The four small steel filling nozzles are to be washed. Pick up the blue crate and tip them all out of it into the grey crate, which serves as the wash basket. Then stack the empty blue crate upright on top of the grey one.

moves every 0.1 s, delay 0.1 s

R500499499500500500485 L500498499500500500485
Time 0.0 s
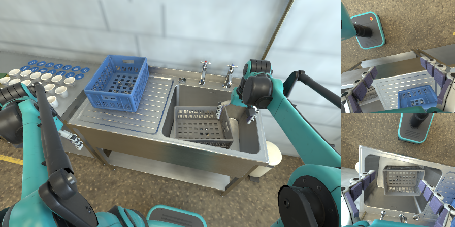C551 R568644357500600500402500521116e550555256 L398642324500600500402500521116e466553247

R494499503 L500499510500496500500
R485499509501500500470 L500500528501490501470
R476499516502500500500 L500501545501484501500
R470499520503499500486 L499502555502479501477
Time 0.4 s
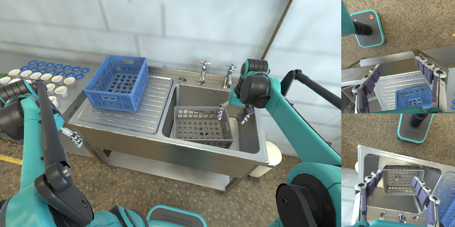C551 R564644360500600501402500521086e550555258 L398642331499600500401499513086e463552251

R470498520503499499500 L499502555502476501500
R471498518504499499481 L499501552503474501481
R474498516 L500500548503474502500
R475498515504499500500 L500500546503474502500
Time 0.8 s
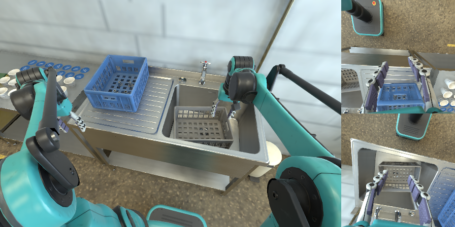C551 R555644366501600504402501520056e548556260 L398643348498600501401498486056e456553261

R477499515 L500500544503474502500
R478499515504499500500 L500501543503474501500
R478499515 L500500542503474501500
R478498514504500500500 L500500541503474501500
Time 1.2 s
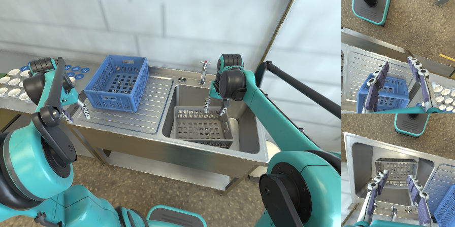C551 R548644371502600507402500520056e547557262 L397644362495600503409497459056e451554270

R478498513504499500500 L500500540503474502500
R479498513504499500500 L500500539503474502500
R479499513504499500500 L500500539503474502500
R478499514 L500500540503474502500
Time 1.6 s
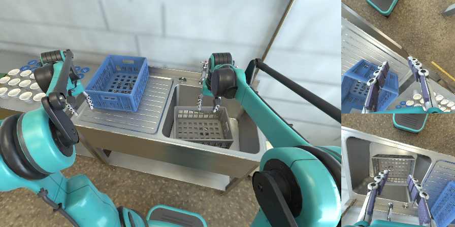C551 R542644375502599511402500519056e546557264 L397644374493600503422496437056e448556277

R478499514504499500500 L500500541503474501500
R477498515504499500500 L500500542503474501500
R477498515504499499500 L500501543503474501500
R475498516504499499500 L500501545503474502500
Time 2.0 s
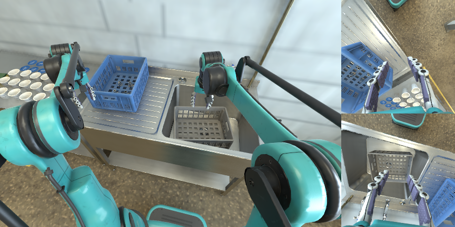C551 R534644380502599514402500518056e544558266 L397645387490599503443497418056e445560287

R474498517505499499500 L500502548503474502500
R472499518505499500500 L500504552503474502500
R469499520506499500500 L499507557502475502500
R466499522506499500500 L498511562502478502500
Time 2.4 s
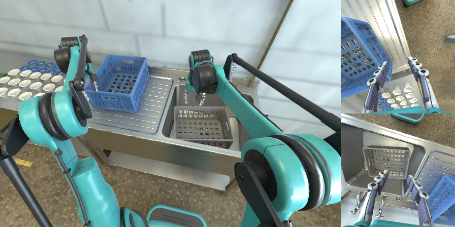C551 R525644387503598520401500517056e541560271 L396647405487599502472498404056e441570304

R466498523506499499500 L498517558502483501500
R468498521505499499500 L497525548
R476498515504499500500 L497523532
R485498507503499500500 L499515516
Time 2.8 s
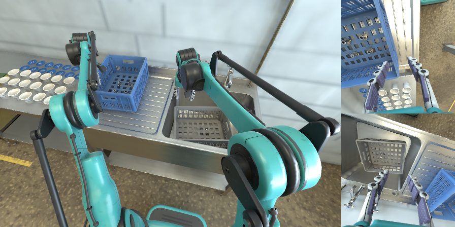C551 R514644393504597525401500516056e537563274 L395654421486599501487499401056e438585318

hold
hold
hold
hold
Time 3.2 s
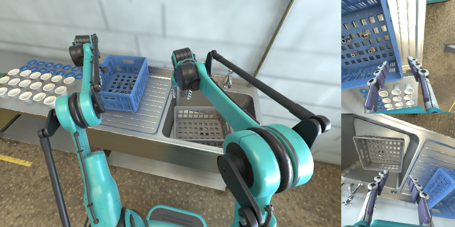C551 R513644394504596526401500515056e536563275 L395656423486599502487500401056e438587320

hold
R501498499
hold
R502496498 L501496497
R502496497 L501495497
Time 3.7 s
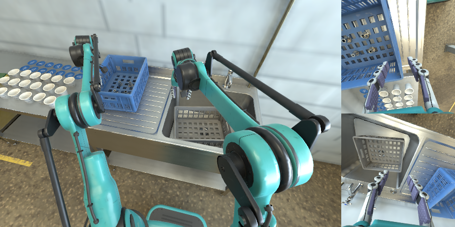C551 R513644394504596526401500515056e537563275 L395656423486599502487500401056e438587320

hold
hold
hold
L501498499
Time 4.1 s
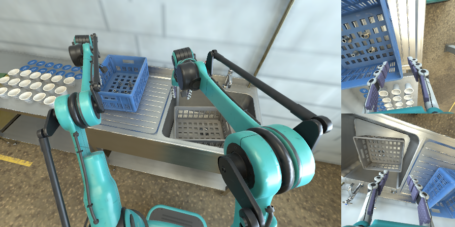C551 R513644394504596526401500515056e537563275 L395655423486599502487500401056e438586319

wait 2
L500507499
L498521499
L495537500
L493549500500500500490
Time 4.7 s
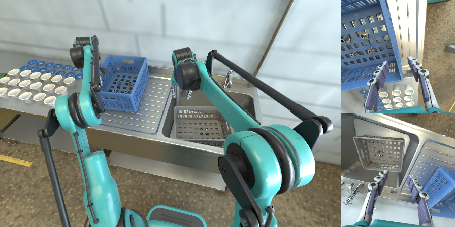C551 R513644394504596526401500515056e537563275 L394659423486599502487500401056e438587320

L493552500
L494551499500500500478
L495543499
L496535499
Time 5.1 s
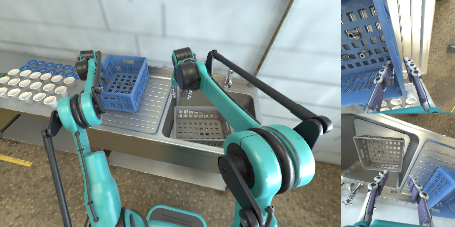C551 R513644394504596526401500515056e537563275 L392677423486599502487500401034e436592323

L497523499
hold
hold
L500499499500500500466
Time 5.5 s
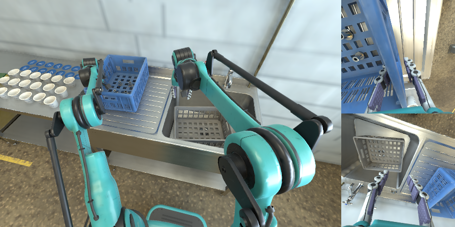C551 R513644394504596526401500515056e537563275 L391684423486599502487500401034e435594324

L501498499
hold
hold
hold
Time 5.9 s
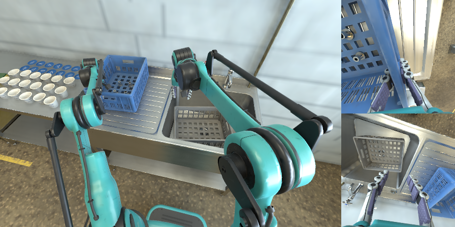C551 R513644394504596526401500515056e537563275 L391684424487599503487501401010e435594324

R501498499
hold
R498499502 L503493495
R492499505 L506486490498501501500
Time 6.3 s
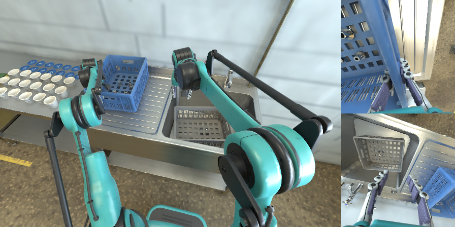C551 R513644394504596526401500515056e537563275 L391684423487599504487502401010e435594324

R484499510501500500500 L512479482498502501500
R477498514502500500500 L519476472498503500500
R472499517503500500500 L526480465498504500500
R470499519504499500500 L530485461499505499500
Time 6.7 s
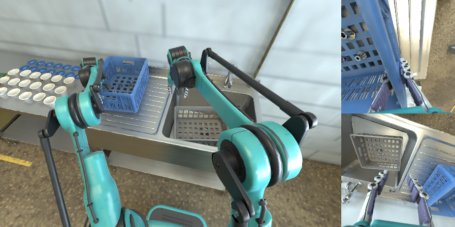C551 R507644398504596527401500515056e534565279 L396679417485599501487499401009e438585318

R469500520504499500500 L532490459501505499500
R469500521505499500500 L532492457501505499500
R468500521505499499500 L532493456
R469500521505499499500 L532494457502503499500
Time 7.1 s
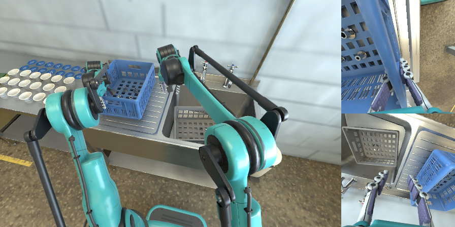C551 R496645405505595531401500515056e529570284 L405677404485599501483498402009e443575309

R469502521 L533495457
R470503522504499500500 L532495458
R471506522504499500500 L532498458
R473509522 L531503459
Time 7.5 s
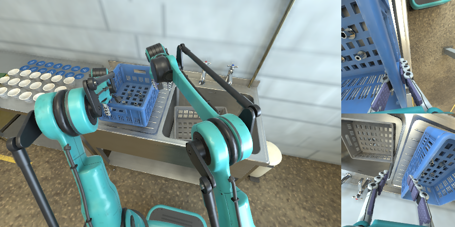C551 R487646413505594535401500514056e524577291 L415677391485599501482498402009e448567300

R478513519 L527510464
R486515516 L521515471
R492513511 L514514481
L508508489498502500500
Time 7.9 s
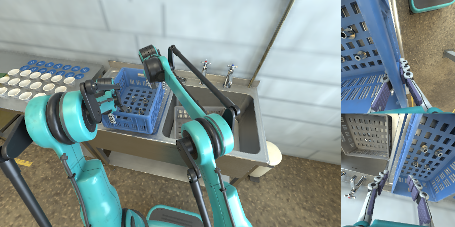C551 R481651419505593536401500513056e520585297 L422682382486599505483503401009e451563294

L504502494496503500500
R500500499501500500500
hold
hold
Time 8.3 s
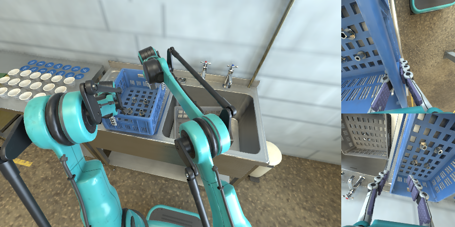C551 R480652420505593537401500513056e520586298 L423682381486599505483503401009e451563294

R502500499
R504512502
R507526506500501500500 L501499498496502500500
R507541512 L501498498
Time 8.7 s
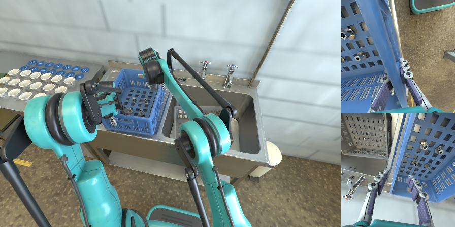C551 R481655421505593537401500513056e520586299 L423682381486599505483503401009e451563295

R507549516499502500490 L501497498495501500500
R506550517499502500500 L501496498495500500500
R506546516499502500478
R505538513 L501495498
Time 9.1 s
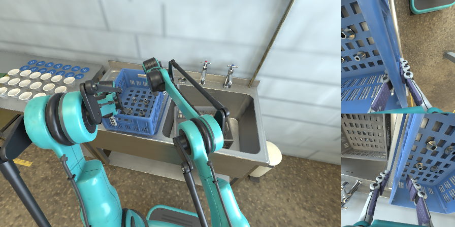C551 R482671426506593536401501515033e519595304 L423682381486599504484502401010e451563294

R504529510 L501495498496500500500
R502518505
R501508502
hold
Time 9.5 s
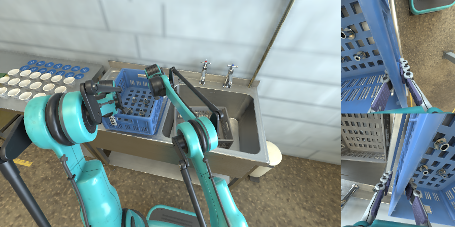C551 R483679429506593536401501516034e518600307 L423682381486599504484502401010e451563294

R501499499500500500466
hold
hold
hold
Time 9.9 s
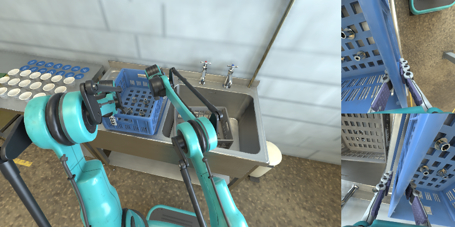C551 R483680429506593535401500516015e518601308 L423682381486599504484501401010e451563294

hold
hold
R503496499 L500495497
R502488499 L500488497
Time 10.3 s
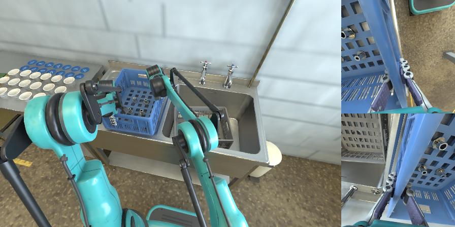C551 R483680429504593536401498516010e518601308 L423682381486599504484501401010e451563294

R503478498 L500478497
R505464497501500497500 L501464498
R508453496503501499500 L502453499499502502500
R515449493505504500500 L505450501502504504500
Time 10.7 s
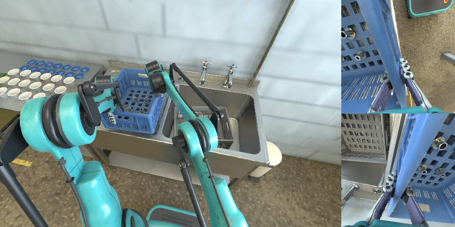C551 R483672428506594533401500517010e519600306 L424674381489599500483498401009e452561290

R521453490506506501500 L509455502504506505500
R520466491505506501500 L508468502503506505500
hold
R507490498 L501491501
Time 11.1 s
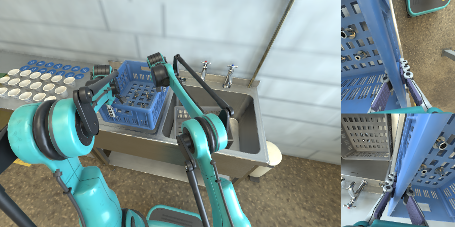C551 R488662426506593536403498522009e521591303 L425663382488599503478500403009e453559285

R503491499
hold
hold
R520488490505505501500 L509491502504506506500
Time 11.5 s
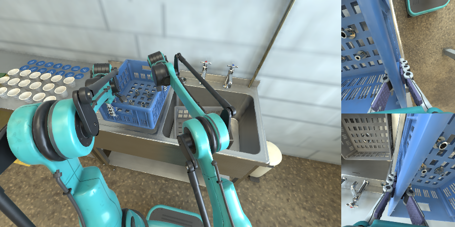C551 R488661426507593536403498523009e522590302 L426663382488599503477500403009e454558285

R537485483507511503500 L518487509506512507500
R554481474509518504500 L528483516509518509500
R563479469511521504500 L534480520511521509500
R564478467512522504500 L537479523512522508500
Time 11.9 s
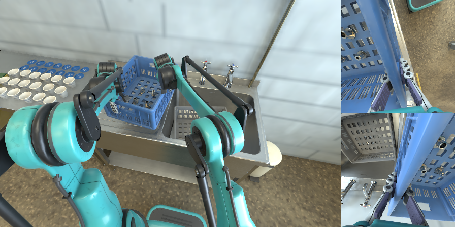C551 R501658420509590542408492537009e528578293 L432660387485598512462506408009e456557281

R563478467512523504500 L539479527513523508500
R561479469512523503500 L540479530514523507500
R559480470513523502500 L543479532515523506500
R557480470513523502500 L545480533515523505500
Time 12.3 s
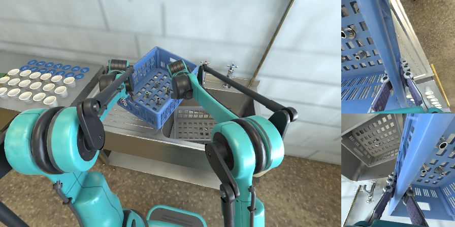C551 R517653412515586549418483555009e533569284 L443655395485595526443513419009e458556279

R555480471513523501500 L546480534516522504500
R552481473514522500500 L548480535517522503500
R550482475514522499500 L550480537517522502500
R549483477515522499500 L552481538518521501500
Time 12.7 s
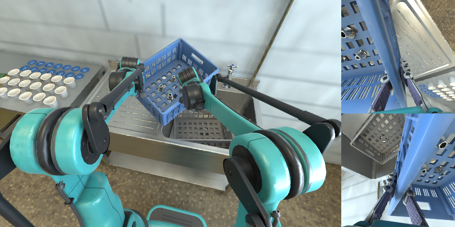C551 R534648404527579556435472570009e538562273 L457650406492590542424522438009e460556279

R547483479515522498500 L554481539518521500500
R546483481515522497500 L556481540519521499500
R544483482515521496500 L558481540519521498500
R543484484515521495500 L560482540519520496500
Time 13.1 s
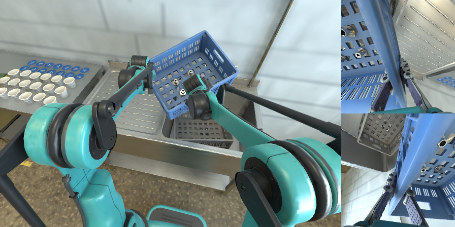C551 R550644398544567559454460580009e540558265 L477645420507582558412532465009e463558283

R541485486515521494500 L561482540519520495500
R540485488515521493500 L562483540519520494500
R539486489515520492500 L563483540519519492500
R537486491515520491500 L564483539518519491500
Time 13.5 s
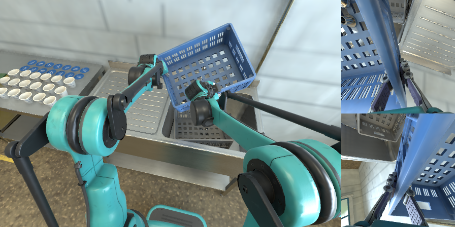C551 R562640395562554557470449581009e540559266 L496640433526570566409541492009e465561291

R536487492515519490500 L565483537518518490500
R535487493515519489500 L565484535518518489500
R534488494514518488500 L565484533518517487500
R532488495514518487500 L564485531518516486500
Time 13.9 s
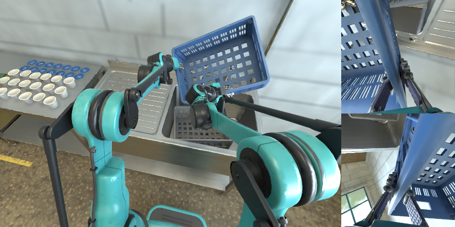C551 R573637393578538550480439577009e539561272 L517637444548555569416550518009e468567301

R530489495514517486500 L562485529517516485500
R527490495514516485500 L559486526517515483500
R525490495514515484500 L555486522516514482500
R522491495514514483500 L549487518516512481500
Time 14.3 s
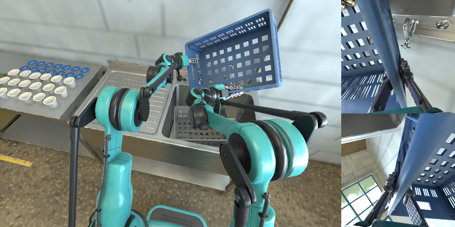C551 R582635392591517538484430570009e538567283 L536634453567534565430558542009e472577313

R518491494513512482500 L543487514515511480500
R512492492513511481500 L535488510515509479500
R506493490513509480500 L525489505515508478500
R498494488513507479500 L512491499514506477500
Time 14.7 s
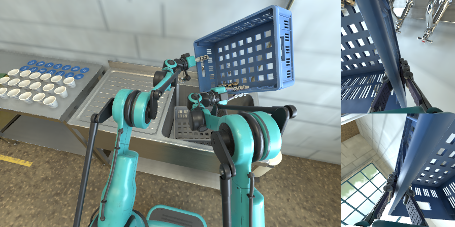C551 R587633391596493527477424561009e537576293 L549631457580509559449563559009e475588322

R491496486513505478500 L499492494514503476500
R484497485513502478500 L486493489514501476500
R478498484513501478500 L477494487513500477500
R477500484512500480500 L473497486512499478500
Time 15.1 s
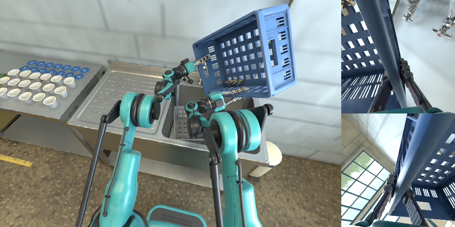C551 R584633387592466520461424551009e535586302 L548630454581480556467564570009e476595327

R477501485510500482500 L473498487511499480500
R480502486509500484500 L476500488509499483500
R483502487508500486500 L479500489508499485500
R485502488507500488500 L481500490507499486500
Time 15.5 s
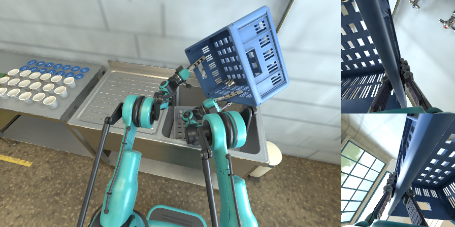C551 R578634383585449515448427544009e534593307 L541630451576461553478561576009e475600330

R486502489507500488500 L482501491507499487500
R487503490507500489500 L482502491506499487500
R487503490506500489500 L483502491506499487500
R488504490506500489500 L483503491506500488500
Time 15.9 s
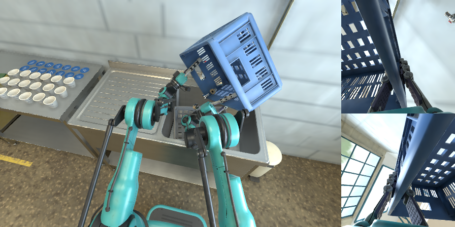C551 R572636380576436510437432538009e533602313 L535632447568446549487557581009e475608333

R488505490506500489500 L483503491506500488500
R488505490506500489500 L483504492506500488500
R489505490506500490500 L484504492506500489500
R492503492504500493500 L488503494504500492500
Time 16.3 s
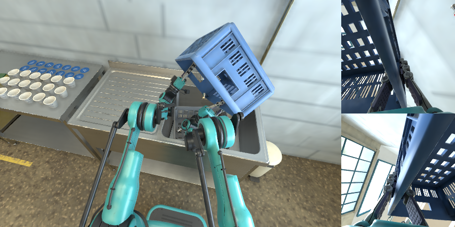C551 R568638378567426505429438533009e534610316 L531634445561434544494552585009e476616336

hold
hold
hold
hold
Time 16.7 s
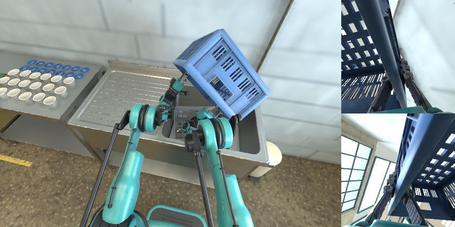C551 R566639377565424504427440532009e534612317 L529635444558431543496550586009e476618337

hold
hold
R499505498497499506500 L495505499496499505500
R496513496493499512500 L492514498493498511500
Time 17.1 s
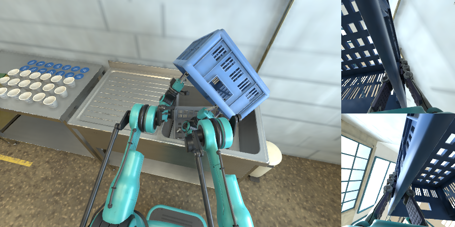C551 R566640377565424504427439532009e533612316 L529636444559432543496551586009e476617336

R492521495490498517500 L487522497490498516500
R489524494488498520500 L484526495488497519500
R489526494487498521500 L483528495487497520500
R490527494487497522500 L483529495487497520500
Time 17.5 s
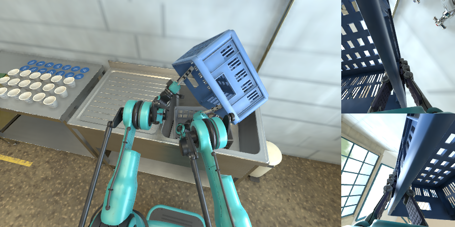C551 R563648376579440514440430539009e526609314 L526644442570451552483559579009e471609335

R490526494487497522500 L484528494487497520500
R491525494486497522500 L484527494487497520500
R491524494486498522500 L484526494487497520500
R491523494486498521500 L484525493487496520500
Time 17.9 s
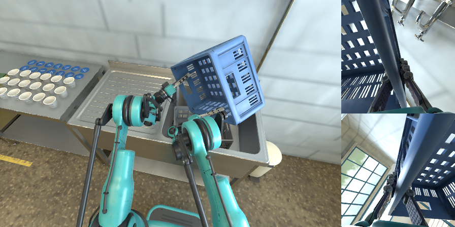C551 R560657375590464524456424549009e520602309 L521654441578478559466564568009e466599331

R491521494486498521500 L484525493487496519500
R492521494486498521500 L484524493487496519500
R492520494486498521500 L485523493487497519500
R493519494486498521500 L486522493487497519500
